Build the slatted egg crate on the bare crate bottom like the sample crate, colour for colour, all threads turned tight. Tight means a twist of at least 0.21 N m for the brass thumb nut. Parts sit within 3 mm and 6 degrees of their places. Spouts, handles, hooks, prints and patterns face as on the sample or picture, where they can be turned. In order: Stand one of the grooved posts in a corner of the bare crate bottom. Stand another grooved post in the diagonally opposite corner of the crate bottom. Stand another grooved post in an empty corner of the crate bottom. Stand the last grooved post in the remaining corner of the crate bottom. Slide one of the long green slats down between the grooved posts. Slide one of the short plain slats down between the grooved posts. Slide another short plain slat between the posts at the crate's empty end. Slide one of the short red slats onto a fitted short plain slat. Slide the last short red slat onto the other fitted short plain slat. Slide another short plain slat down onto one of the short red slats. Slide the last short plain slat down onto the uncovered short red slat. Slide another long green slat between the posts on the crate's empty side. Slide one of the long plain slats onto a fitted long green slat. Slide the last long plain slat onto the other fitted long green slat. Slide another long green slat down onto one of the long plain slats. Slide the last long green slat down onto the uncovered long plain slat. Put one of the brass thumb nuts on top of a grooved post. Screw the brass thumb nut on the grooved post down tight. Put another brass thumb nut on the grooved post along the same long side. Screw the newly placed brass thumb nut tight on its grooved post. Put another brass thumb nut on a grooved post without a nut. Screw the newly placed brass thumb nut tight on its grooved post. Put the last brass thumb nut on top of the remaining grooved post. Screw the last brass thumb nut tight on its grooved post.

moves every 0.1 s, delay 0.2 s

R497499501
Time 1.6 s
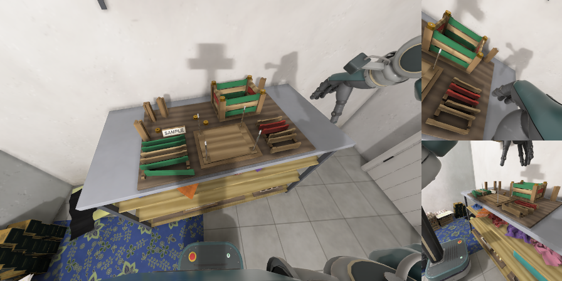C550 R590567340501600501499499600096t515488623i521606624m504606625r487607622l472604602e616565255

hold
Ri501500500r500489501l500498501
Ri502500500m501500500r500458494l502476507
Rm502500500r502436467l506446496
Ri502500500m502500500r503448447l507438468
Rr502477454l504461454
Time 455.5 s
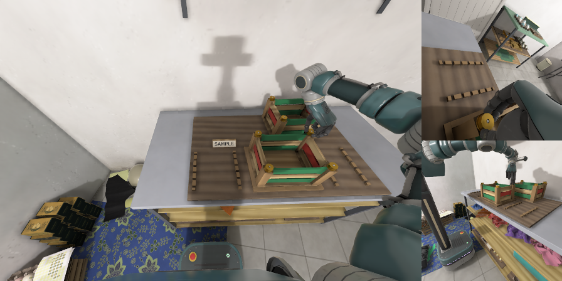C550 R605602347502600499563498423018t513526625i523561625m506558625r490543557l478541552e602542290

Re504498495
Rt502510498i499495498m500496498
Rl500501500
R499502502t502507499i500497499m500497499
R499501504t500502500i500499500m500499500l501500500
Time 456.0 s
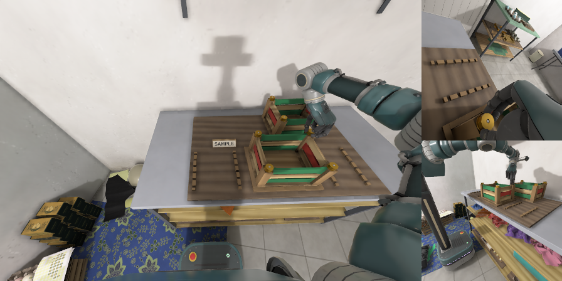C550 R605602347502600499560498420018t514526625i523560625m506558625r490543557l478541552e601541291

R499499505500497500500t500499500i500501500m500501500l500499500
R498499505500491500500t500498500i500501500m500501500e505490492
R498500504500482500500t500497500i500502500m500502500e509488487
R497500503500472500500t500497500i500502500m500502499e514491482
R497500502500463500500t501495500i499506500m500508499r500500502l501500502
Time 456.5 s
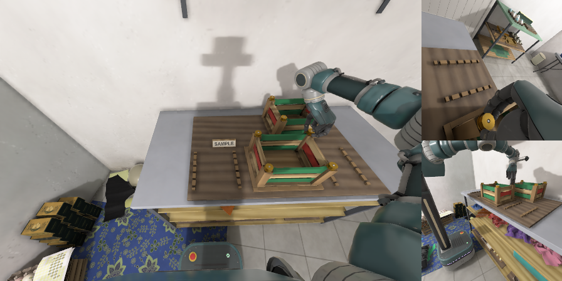C550 R605602348502600498567498426022t513525625i524563626m506561626r490543557l478541552e601538290

R498500501500456500500t501498499i500506499m500509498r500498503l500500503
R498501501500451500500t501501499i500505499m500509499r500497504l500499503
R499501501500450500500t501503500i500502500m500503500r500499502l501498503
R499501500500450500500t501502500i500499500m500500501r500500502l501498503
R499500501500450500500r500500502l501499503
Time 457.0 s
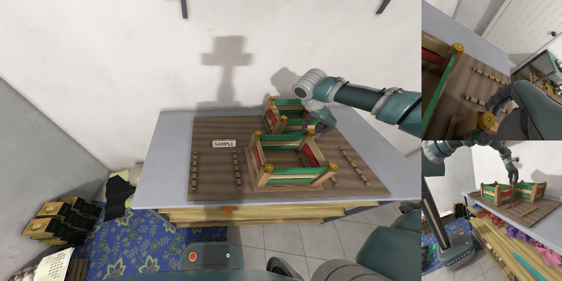C550 R604602348502600499600498494034t514522624i523571625m506572624r490540561l478540555e611538276

R500500501501450500500m500498500
R500501502501450500500m500499500r500500502
R500501502501450500500r500500502l500500501
R500501502501452500500
R500501502501454500500r500500502l500501501
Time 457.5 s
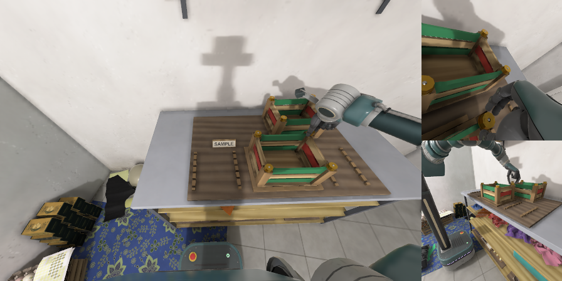C550 R604602348502600500564498576031t515524624i523569625m506570625r490540563l479538558e621545254

R500501502501457500500
R499500503501459501500
R498500502500460501500
R498501501500461501500
R498502501500460500500
